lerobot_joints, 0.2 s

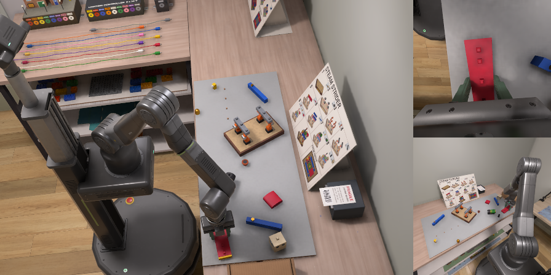R joints 37 51 85 0 43 45, 433 -362 25, 0 0 -100, 99 13 0, 48. Torso joints 477. Base. Camera 524 -1143 1548, -6 63 -77, 99 -5 -12
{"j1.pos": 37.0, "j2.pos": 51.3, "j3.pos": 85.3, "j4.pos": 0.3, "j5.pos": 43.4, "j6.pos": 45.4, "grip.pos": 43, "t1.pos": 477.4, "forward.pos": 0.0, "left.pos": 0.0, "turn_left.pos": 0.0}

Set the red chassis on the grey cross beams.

{"j1.pos": 37.0, "j2.pos": 50.5, "j3.pos": 85.3, "j4.pos": 0.3, "j5.pos": 44.3, "j6.pos": 45.4, "grip.pos": 34, "t1.pos": 477.4, "forward.pos": 0.0, "left.pos": 0.0, "turn_left.pos": 0.0}
